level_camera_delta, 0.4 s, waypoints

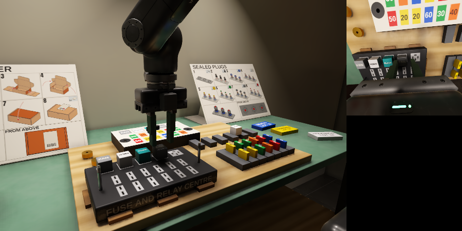R -27 175 460, 0 100 0, 87 0 49, 35. Camera 270, 0 25 97, 100 0 0

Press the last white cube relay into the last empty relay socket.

R622490603500500500500
